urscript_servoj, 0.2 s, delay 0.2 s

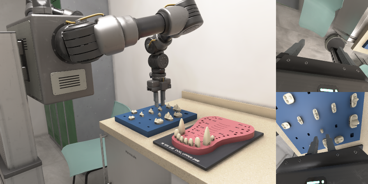R joints 103 17 -116 105 -66 6 -85, 498 -137 94, 0 -1 -100, 99 -15 0, 26. L joints -23 130 19 118 -63 27 140, 414 458 268, 0 0 -100, 0 -100 0, 110. Torso joints 811. Base. Camera -233 -853 400, 62 75 -23, 76 -65 -5
servoj([1.7958, 0.2961, -2.0239, 1.8275, -1.1495, 0.1104, -1.4884]) # right
rq_move(195) # right
servoj([-0.3949, 2.2738, 0.3314, 2.0623, -1.1031, 0.4799, 2.4364]) # left
rq_move(0) # left
set_torso([0.811])
set_base([0.000, 0.000, 0.0000])

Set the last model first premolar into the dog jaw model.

servoj([1.7807, 0.2782, -2.0340, 1.8094, -1.1322, 0.0975, -1.5726]) # right
servoj([-0.3943, 2.2723, 0.3303, 2.0615, -1.1033, 0.4801, 2.4344]) # left
set_base([0.000, 0.000, 0.0002])
